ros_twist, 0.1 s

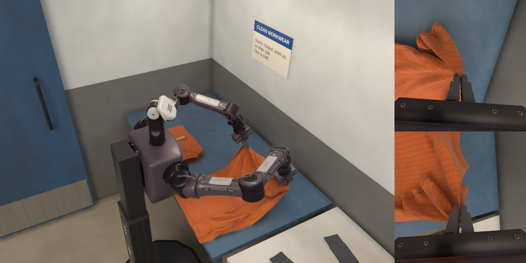R 629 -280 984, 38 15 -91, 93 -8 37, 3. L 632 77 983, 37 -9 -93, 93 2 37, 3. Base. Camera -373 -1196 2237, 38 72 -58, 88 -48 -1

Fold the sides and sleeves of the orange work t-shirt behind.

right_twist: {linear: {x: 0.000, y: 0.000, z: 0.000}, angular: {x: 0.00, y: 0.00, z: 0.00}}
right_gripper: {position: 0.001}
left_twist: {linear: {x: 0.000, y: 0.000, z: 0.000}, angular: {x: 0.00, y: 0.00, z: 0.00}}
left_gripper: {position: 0.004}
cmd_vel: {linear: {x: 0.000, y: 0.000}, angular: {z: 0.00}}
